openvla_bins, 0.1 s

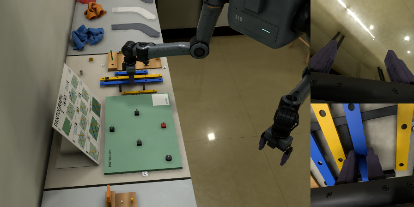R -132 -129 1912, 1 73 68, 9 68 -73, 21. L 477 206 1391, 0 74 67, 65 51 -56, 94. Base. Camera 1220, 0 -74 -67

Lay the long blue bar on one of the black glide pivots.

128 125 124 128 128 128 0 128 128 128 128 128 128 255 128 128 128
